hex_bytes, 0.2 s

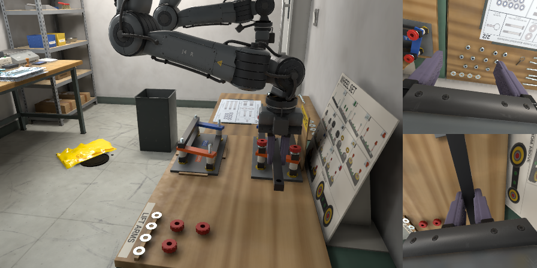R 178 346 683, 0 100 0, 99 0 -17, 19. L 227 217 1239, 0 100 0, 19 0 98, 94. Base. Camera 1267, 0 38 92, 100 1 0

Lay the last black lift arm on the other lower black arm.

9D36AB813800800800E3A800800800800800800000800800800
